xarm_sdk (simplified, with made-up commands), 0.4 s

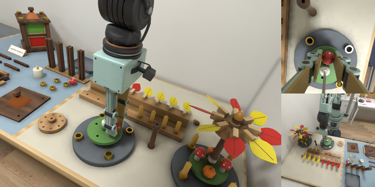R 659 -48 101, 0 0 -100, -100 0 0, 30. Camera 303 -232 512, 77 26 -58, 42 -90 15
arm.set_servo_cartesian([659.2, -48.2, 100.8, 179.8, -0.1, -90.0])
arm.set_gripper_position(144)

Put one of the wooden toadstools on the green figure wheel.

arm.set_servo_cartesian([659.2, -48.2, 96.8, 179.8, -0.1, -90.0])
arm.set_gripper_position(208)
